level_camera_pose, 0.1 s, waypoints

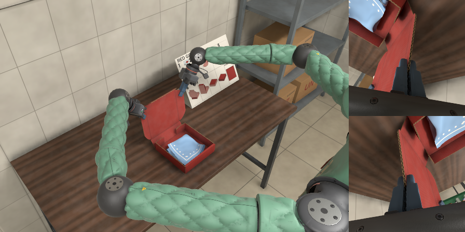R 27 1009 1270, -42 84 -35, 41 -17 -90, 2. L -153 1009 1099, 37 84 40, -88 17 45, 2. Base. Camera 1214, 0 68 74, 100 0 0
R507752567458584465541483410002 L462752525537584540412517545002 B500500500

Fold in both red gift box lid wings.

R508751565454584472532487406000 L464752523530584545408513536000
